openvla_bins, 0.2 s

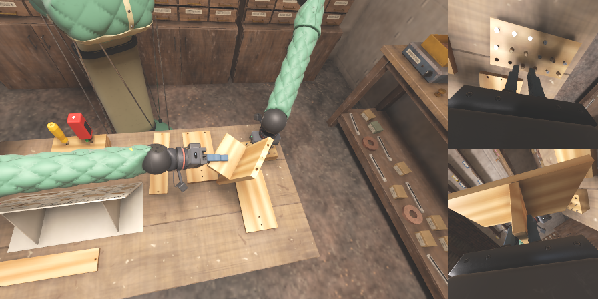R -4 29 707, 92 1 39, -39 21 90, 16. L 149 5 949, -13 51 85, 97 -9 21, 20. Base. Camera 868, 13 -51 -85

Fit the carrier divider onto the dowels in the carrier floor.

113 133 147 95 160 143 0 128 128 128 128 128 128 46 128 128 128
